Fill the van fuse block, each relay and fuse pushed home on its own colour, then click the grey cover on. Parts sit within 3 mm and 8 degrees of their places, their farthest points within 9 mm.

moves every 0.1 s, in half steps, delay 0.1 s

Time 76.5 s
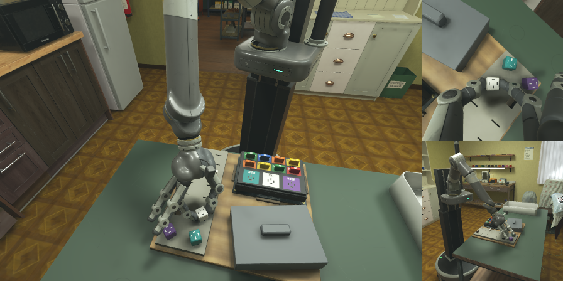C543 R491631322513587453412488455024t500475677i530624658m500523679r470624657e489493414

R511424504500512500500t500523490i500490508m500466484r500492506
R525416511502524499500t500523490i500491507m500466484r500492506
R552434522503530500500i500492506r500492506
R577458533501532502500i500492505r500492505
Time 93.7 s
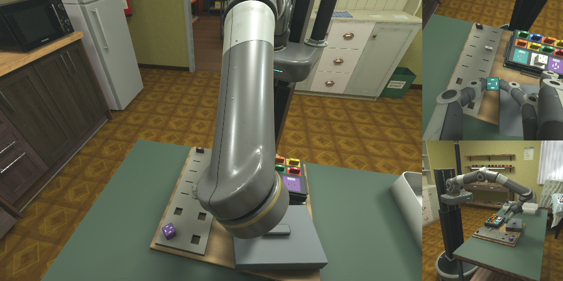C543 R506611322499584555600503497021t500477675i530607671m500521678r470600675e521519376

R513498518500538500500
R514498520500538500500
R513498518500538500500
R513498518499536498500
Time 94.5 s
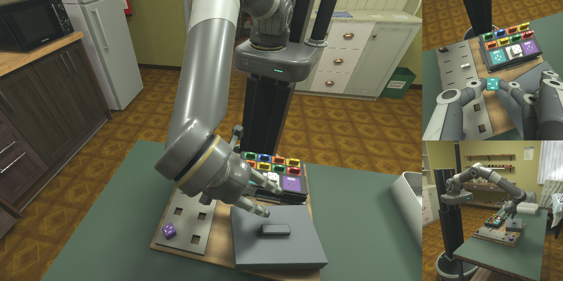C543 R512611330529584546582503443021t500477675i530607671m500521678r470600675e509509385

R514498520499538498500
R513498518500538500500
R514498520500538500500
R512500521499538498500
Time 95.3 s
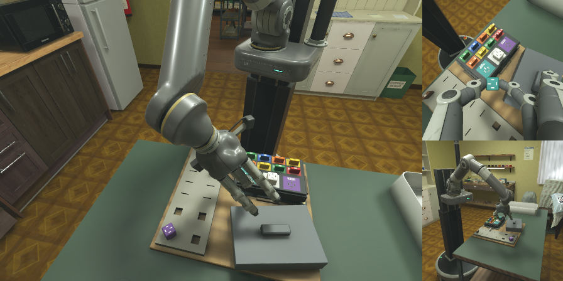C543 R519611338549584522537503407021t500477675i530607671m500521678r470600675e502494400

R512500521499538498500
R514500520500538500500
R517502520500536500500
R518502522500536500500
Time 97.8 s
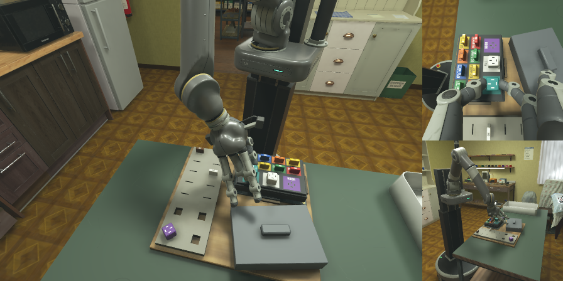C543 R527620349553584488474502404021t500477675i530606672m500521678r470619662e500482414

R496506495
R497510497
R500512500
R498514501
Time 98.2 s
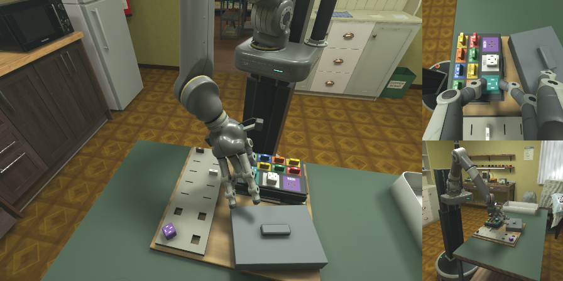C543 R527621348553584487473502404021t500477675i530606672m500521678r470620661e499483414

R498516501
R500512500
hold
hold
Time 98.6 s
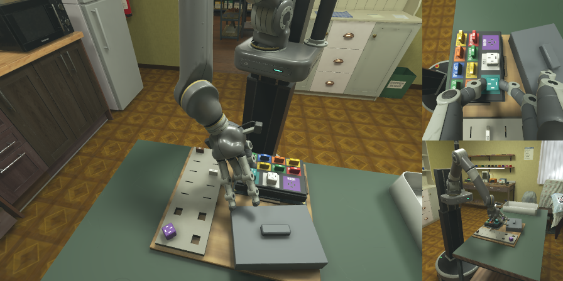C543 R527623348553584487473503404021t500477675i530606672m500521678r470620661e498484413

R500514500
R500520500
R499526498
R499524498
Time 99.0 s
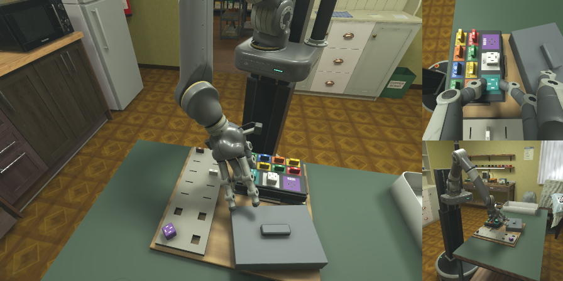C543 R527624348553584487473502404021t500477675i530606672m500521678r470620661e498485412

R499524498
R499520498
R498504501
R498492501
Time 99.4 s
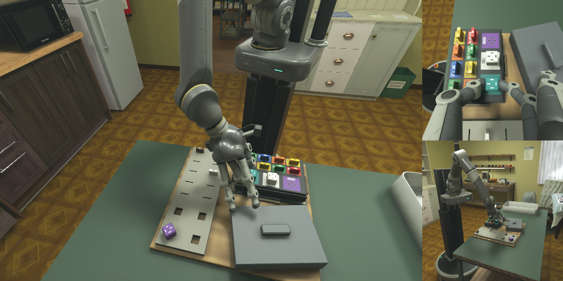C543 R527626348553584487473502404021t500475675i530606672m500520677r470620661e497486412

R500492500
hold
hold
Rt500512496i500503498m500482493r500502498
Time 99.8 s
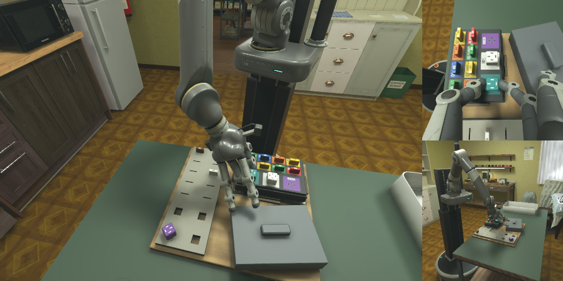C543 R527625348553584487473502404021t500475676i530606672m500520677r470620661e498485412

R498494501t500499500i500501500m500499500r500501500
Rt500498500m500501500r500499500
Rt500497500m500502500r500501500
Rt500497499i500501500m500503499r500501500
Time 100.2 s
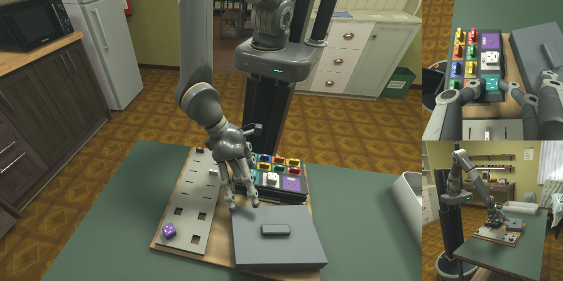C543 R527625348553584487473502404025t500474676i530606672m500522678r470619662e498485412

Rt500495500i500505497m500505500r500502499
Rt500497500i500511492m500506500r500502498
Ri500512491r500503498
Rt500499500i500508494m500502500r500503497
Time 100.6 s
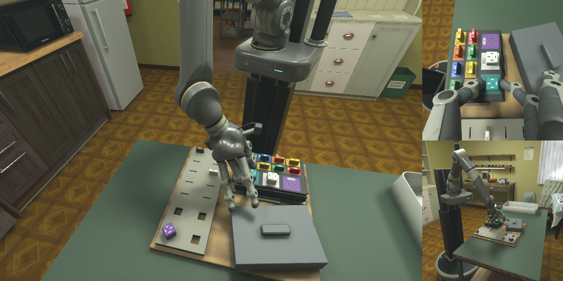C543 R527624348553584487473502404032t500470676i530608670m500525678r470621660e498485413

Ri500505496
R500486500i500505495
R500460500i500506495
R484446490500508500500i500507494r500501499
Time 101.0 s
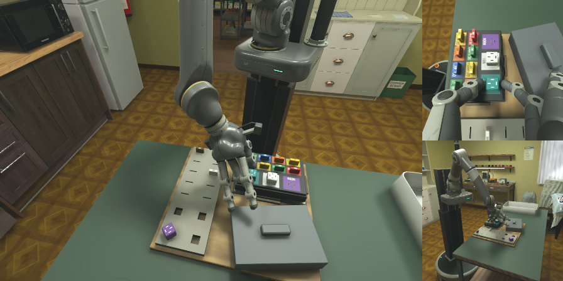C543 R527623348553584487473502404036t500469676i530618663m500529678r470624658e498484413

R456450472500518500500
R432466455500526500500
R420484447500528500500
R418498446501530502500
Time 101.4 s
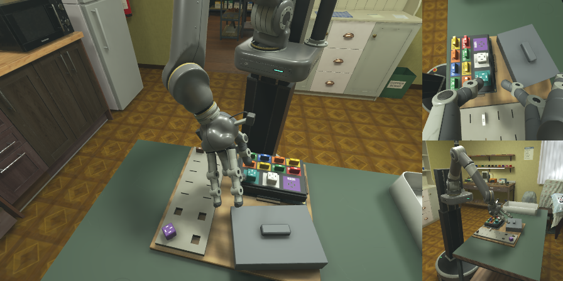C543 R520613344551584482464502407036t500469676i530625657m500529678r470624657e501479417

R417502444501530502500
R417504444500530500500
R417502444498530501500
R418502446498530501500
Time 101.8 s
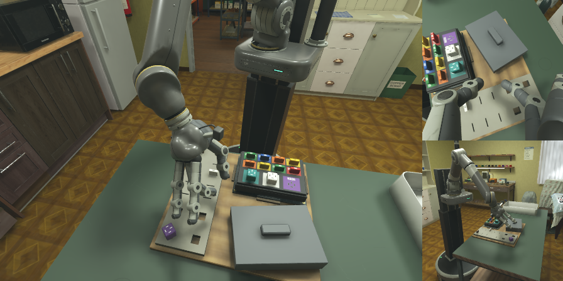C543 R499613330545584471442503419036t500469676i530625657m500529678r470625657e497485414

R418504446498530501500
R418510446498530501500
R420518447500530503500
R435532456500528503500
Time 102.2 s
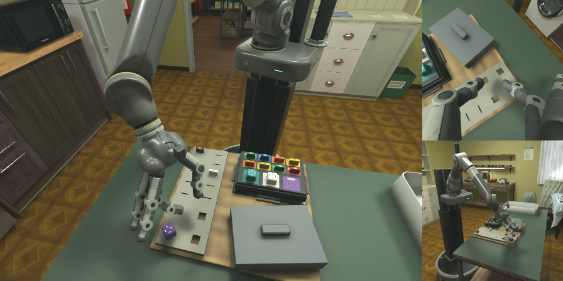C543 R481614317537585462425503434036t500469676i530625657m500529678r470625657e494492409

R455552467498522501500
R473562483498514501500
R491560495
R500548500
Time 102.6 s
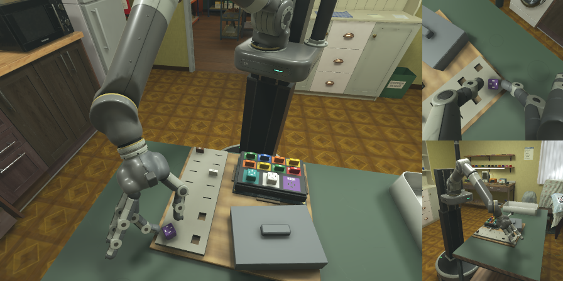C543 R470624310530585457415503447036t500469676i530625657m500529678r470625657e491502404

R502534499498502501500
R500520500
hold
hold
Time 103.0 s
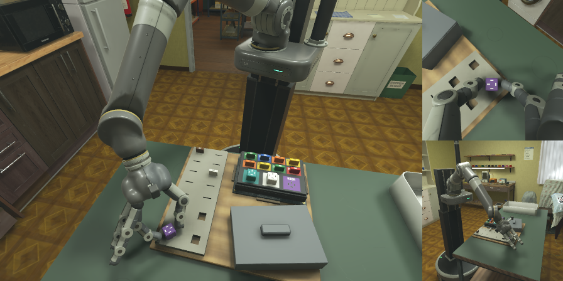C543 R470632309530585456415503448036t500469676i530625657m500529678r470625657e488507403

hold
R501500502t500505500m500496500
R503502503
Rm500496500
Rt500505500m500496500
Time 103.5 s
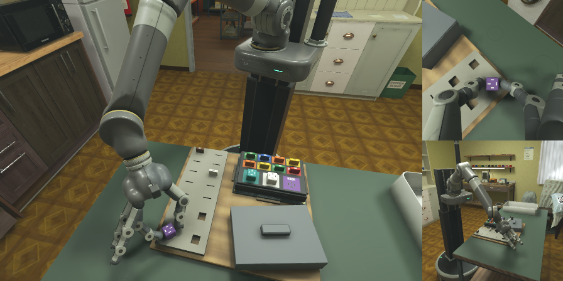C543 R470632310529585456415502448033t500471676i530625657m500527678r470625657e488507403

Rt500505500m500496500
R500494500m500496500
R500472500t500503499i500499500m500494498r500499501
R503446500t500511496i500496503m500481493r500494505
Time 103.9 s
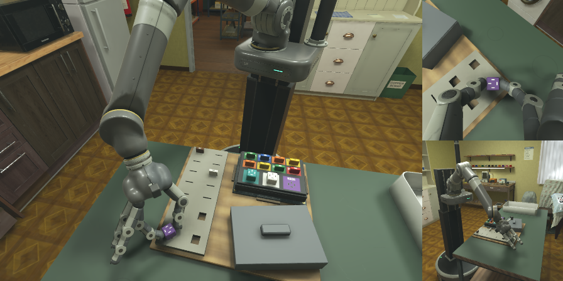C543 R470631310529585456415502448025t500476676i530625657m500524678r470625657e488507403

R511424504501492502500t500519492i500493506m500469486r500493506
R523416509501482502500t500521491i500492506m500467485r500492506
R552434519500478500500t500522491i500492506m500467485r500492506
R578460529502478499500i500492506r500492506
